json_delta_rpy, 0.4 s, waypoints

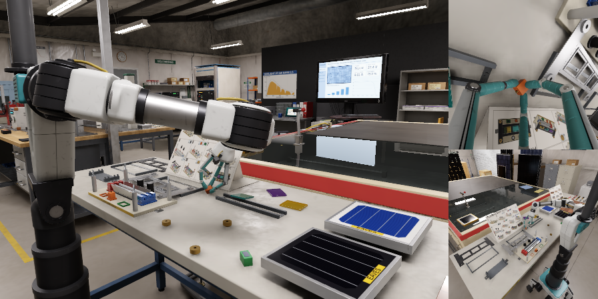R 522 9 28, -10 48 -87, -7 87 49, 18, tips 0 -18 199, 9 6 198, -15 10 199. Base. Camera -93 -925 374, 59 79 -18, 80 -60 -2

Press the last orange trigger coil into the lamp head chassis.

{"arm": {"position": {"x": -4.2, "y": 6.2, "z": 0.1}, "rotation": {"roll": -14.4, "pitch": -20.4, "yaw": 27.8}, "grip": 0.02, "thumb": {"thumb_x": 0.0, "thumb_y": 3.2, "thumb_z": -1.0}, "index": {"index_x": 0.8, "index_y": 0.6, "index_z": -0.2}, "middle": {"middle_x": 4.0, "middle_y": -4.9, "middle_z": -1.0}}, "base": {"forward": 0.0, "left": -0.5, "turn_left": 0.0}}
